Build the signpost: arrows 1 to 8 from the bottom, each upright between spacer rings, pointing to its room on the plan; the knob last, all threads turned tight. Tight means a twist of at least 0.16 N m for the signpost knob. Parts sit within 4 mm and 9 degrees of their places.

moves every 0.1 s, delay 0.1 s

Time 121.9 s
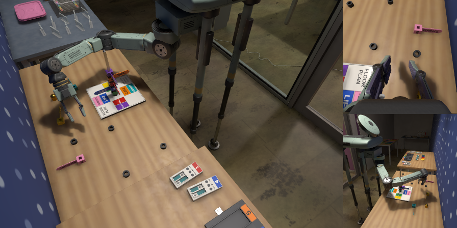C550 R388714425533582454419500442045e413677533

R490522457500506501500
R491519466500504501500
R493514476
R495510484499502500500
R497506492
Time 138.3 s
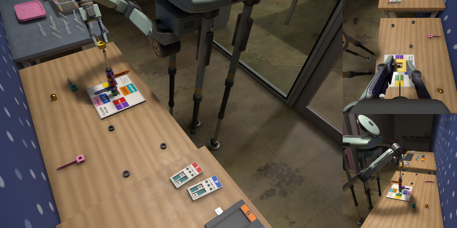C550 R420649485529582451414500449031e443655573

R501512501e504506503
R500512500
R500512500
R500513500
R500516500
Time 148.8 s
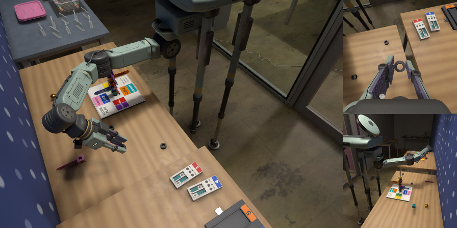C550 R455677364555582515526500403029e426648443

R495446516500513499500e491473521
R494446519500514499500
R492449523500514500500
R491451526500514500500e490476532
R488453531501514499500e490476537
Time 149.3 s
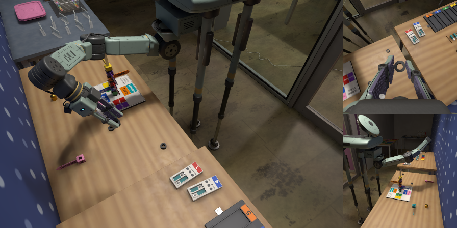C550 R452649373557582501503499400029e421635455

R487456535501515499500e490478541
R485462538500515499500
R484466542500515500500e487494544
R483472546501515500500
R483477549501515499500
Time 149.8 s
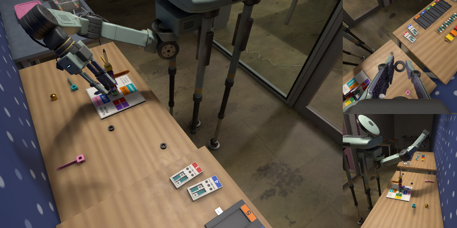C550 R446628391555582486476499403029e416625477

R482484551500515499500e493497558
R481489553500515500500e496500560
R482495554501514500500e499504560
R483499553501513499500e501508558
R482504554501513499500e504512559
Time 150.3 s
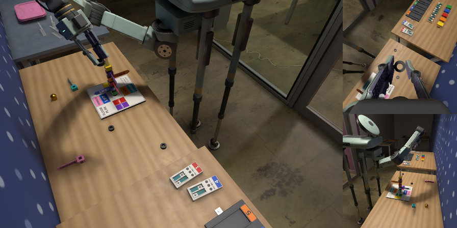C550 R437620417550582471451499413029e413625506

R483508555500512500500e507515558
R483513555500512500500e510519556
R484515553501511500500e515518555
R485518551501511500500e520517554
R486520551501511500500e523520553
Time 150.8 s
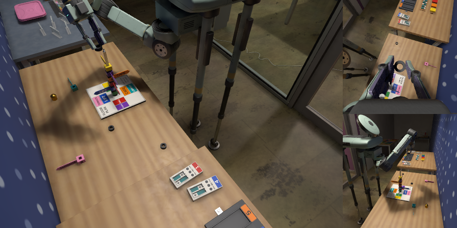C550 R430625445542582461433499426029e418634536

R487524552500511500500e524527550
R488525549501510500500e524528543
R489527547501509500500e524531538
R490528545501508500500e526530535
R492526537500507500500e523526527
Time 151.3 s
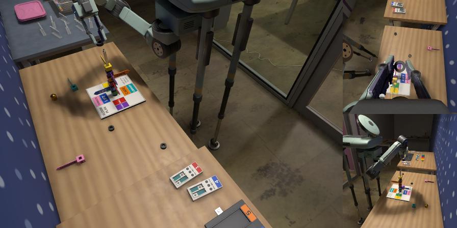C550 R424637471534582454420500440029e431647560

R494522529501506500500
R497517519501504500500
R499512511501502500500
R499507506
R499503502
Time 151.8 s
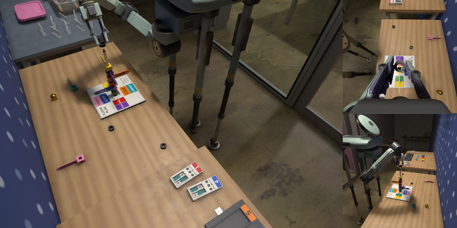C550 R421647485530582451415500448029e440658570

R500502500
R500501500
hold
hold
hold
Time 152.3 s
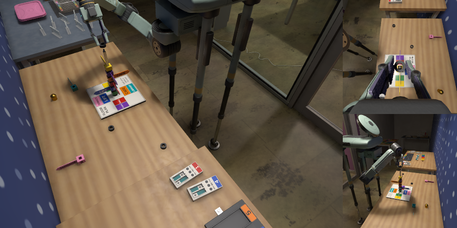C550 R421648485530582451415500448029e440659570

R500504500
R500508500e504505504
R500511501e506505505
R500512501e509500507
R500513500e508500508
R500511499e508499506
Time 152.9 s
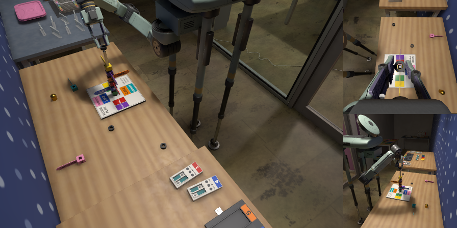C550 R421652485530582451415500448029e442661572

R500512500e506505505
R499512501e505507504
R500516500
R500522500
R500529500
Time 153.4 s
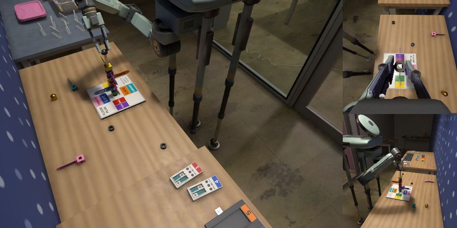C550 R421659485530582451415500448029e445663574

R500534501e509523504
R500531500
R500523500
R500515500
R500508500500501500516
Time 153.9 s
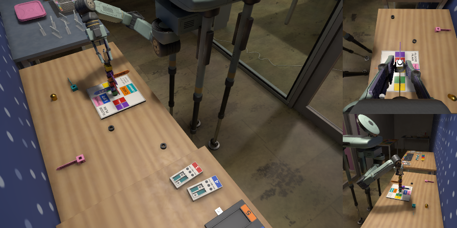C550 R421673485530582451415500448029e448673575

R500503500
hold
hold
hold
hold
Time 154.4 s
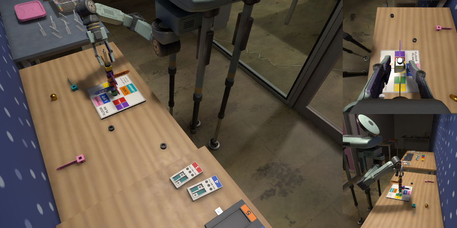C550 R421676485530582451414500449045e449675575

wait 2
R498497504e503493503
R495494509e506486506
R490490515e508481508
R487487520500500500503e507481506
R483487520e505479504
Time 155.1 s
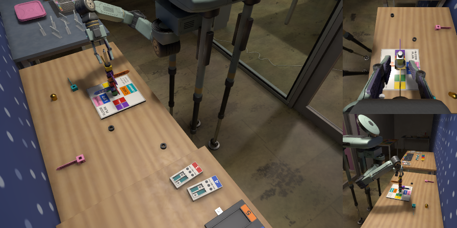C550 R419673488530582451414500449045e451671577

R480490517
R470497513500499500500e495481498
R459502510500498500500e490473494
R452510509e484480490
R450519508500499501500e480492487
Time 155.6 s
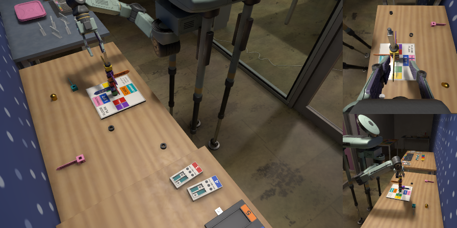C550 R406670497531582451415501447048e450661577

R454532505500498501500e481495487
R461542502e486502490
R466547501501499501500
R467549500
R467551499500499501500e482521485
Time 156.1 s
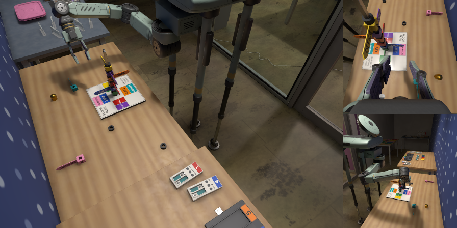C550 R384686500532582452416500445048e441660571

R467549499500499501500e483518484
R466548499501498501500e481517480
R467546498e479518477
R469542497e482514478
R474535498500499501500e485512480
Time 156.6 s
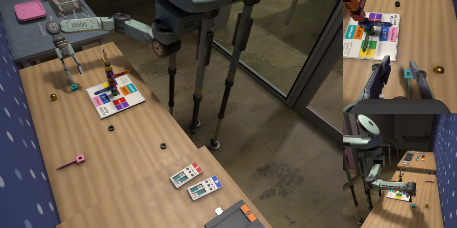C550 R367710500534582453418501443048e430670561

R482525498e487507484
R489517498e493506490
R494510498
R497505499
hold
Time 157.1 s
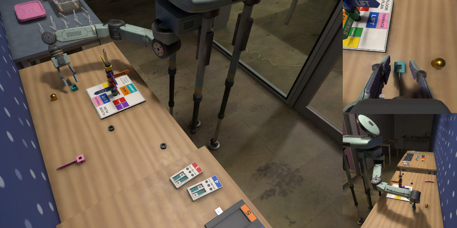C550 R359722499534582453419500442048e425674554

hold
hold
R501505501
R502510501500499500500
R502516501
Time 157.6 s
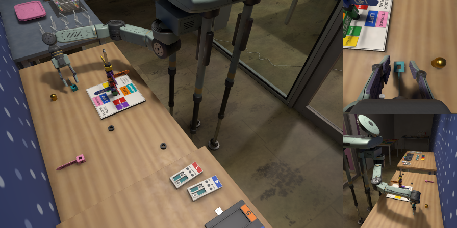C550 R359723499533582453419500442048e425675554

R501518500
R500514500
R500507500500500500475
R500503500
R500502500
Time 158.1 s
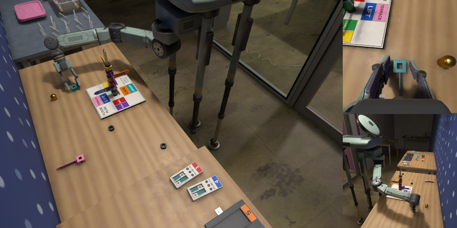C550 R359730499534582453419500441045e425678554

hold
hold
hold
hold
hold
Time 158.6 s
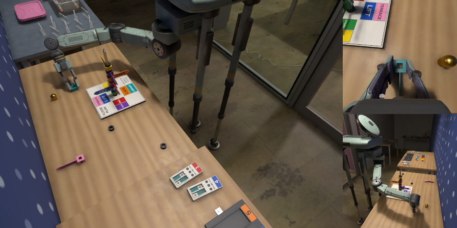C550 R359730499534582453419500441031e425679554

R500495500
R500490500
R500482501500502500500e502488505
R501476503500504500500
R501470506500507500500
